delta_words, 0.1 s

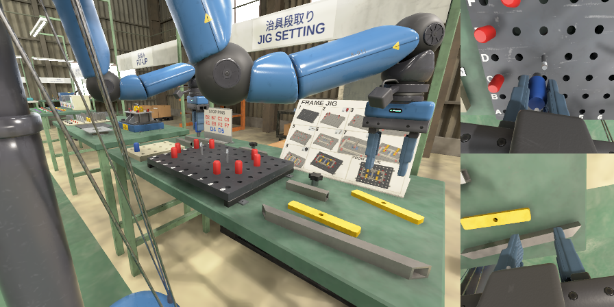R 305 144 400, 0 100 0, 72 0 -69, 42. L -130 148 875, -1 100 1, 56 1 -83, 23. Base. Camera 306, 0 29 96, 100 0 0

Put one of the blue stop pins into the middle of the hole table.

R right 0 tipaway 0 open 1 L right 36 down 29 near 32 tipaway 0 close 23 B500500500
